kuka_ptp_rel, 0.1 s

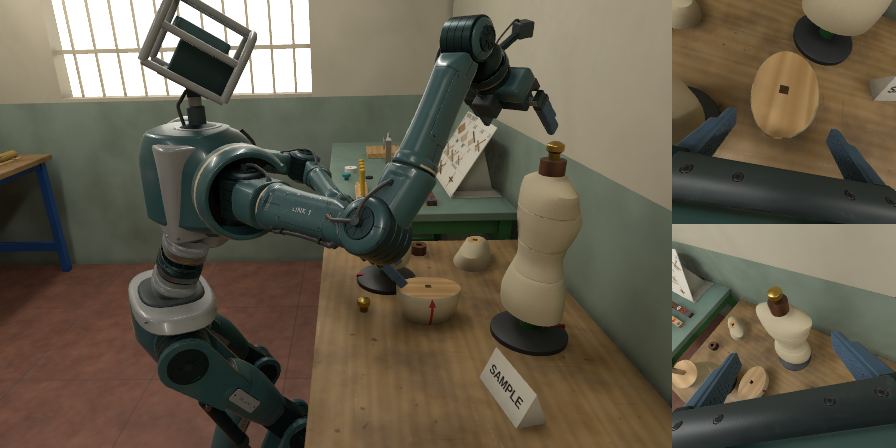R joints 86 75 -29 90 -94 97 2, 465 -476 513, 75 14 -65, 18 -98 0, 110. L joints 77 -11 -98 89 -142 73 80, 414 -218 127, 55 -34 -76, -51 -86 2, 110. Torso joints 352. Base. Camera -198 -1038 651, 44 82 -37, 88 -48 -2

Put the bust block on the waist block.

L: PTP_REL {A1 -0.10, A2 -0.02, A3 -0.09, A4 -0.05, A5 -0.11, A6 -0.06, A7 0.05}
